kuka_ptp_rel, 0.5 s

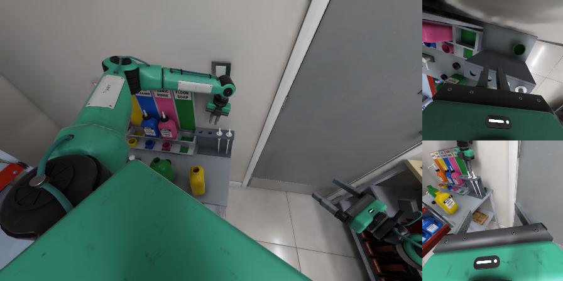R joints 35 72 -62 124 -60 11 -59, 499 -182 251, 47 83 -30, 87 -49 -1, 100. L joints 91 48 -106 92 86 -88 72, 608 347 213, -10 21 -97, 46 -86 -23, 18. Torso joints 711. Base. Camera 120 42 738, 54 35 -76, 55 -84 0

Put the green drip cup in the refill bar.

R: PTP_REL {A1 -0.27, A2 -0.06, A3 0.12, A4 -0.03, A5 0.09, A6 -0.04, A7 -0.27}
L: PTP_REL {A1 -3.26, A2 -17.74, A3 0.19, A4 -18.81, A5 1.40, A6 -1.37, A7 -1.83}
SET_torso({t1 1.3})
